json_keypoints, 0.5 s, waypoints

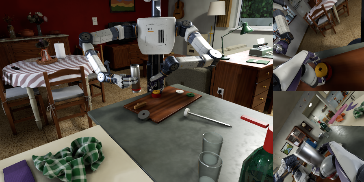R 515 -133 171, -17 99 0, 99 17 0, 46, tips 15 16 124, 23 78 125, 5 78 126, -10 43 56, -22 42 51. L 429 -4 54, 2 0 -100, 35 94 0, 46, tips 15 -13 124, 24 -75 126, 6 -74 125, -10 -43 56, -22 -42 51. Base. Camera 1582 -23 519, -92 -9 -37, -8 100 -4
{"right": {"points": [535.6, -251.7, 171.4, 482.7, -139.0, 171.1, 548.1, -127.8, 171.2], "thumb": [15.1, 16.2, 124.3], "index": [23.2, 77.6, 125.3], "middle": [5.3, 77.5, 125.6], "ring": [-10.3, 42.7, 55.7], "little": [-22.0, 41.7, 50.5]}, "left": {"points": [426.9, -3.9, 173.7, 440.6, 26.6, 53.7, 417.4, -35.4, 53.6], "thumb": [14.8, -13.5, 124.4], "index": [23.8, -74.9, 125.5], "middle": [6.2, -74.3, 125.5], "ring": [-10.0, -42.9, 56.0], "little": [-21.7, -41.6, 51.3]}, "base": [0.0, 0.0, 0.000]}

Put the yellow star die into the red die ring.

{"right": {"points": [535.4, -251.2, 172.0, 489.4, -137.3, 171.7, 540.9, -128.5, 171.7], "thumb": [19.0, 52.3, 113.3], "index": [21.7, 58.4, 121.4], "middle": [6.3, 59.5, 119.6], "ring": [-10.5, 43.0, 55.3], "little": [-21.3, 40.9, 51.1]}, "left": {"points": [426.9, -3.9, 173.8, 442.8, 33.0, 53.9, 415.0, -41.6, 53.7], "thumb": [15.2, -9.0, 124.5], "index": [23.8, -82.2, 125.5], "middle": [6.2, -83.6, 125.6], "ring": [-10.0, -40.9, 60.5], "little": [-21.2, -40.1, 54.8]}, "base": [0.1, -0.1, 0.000]}
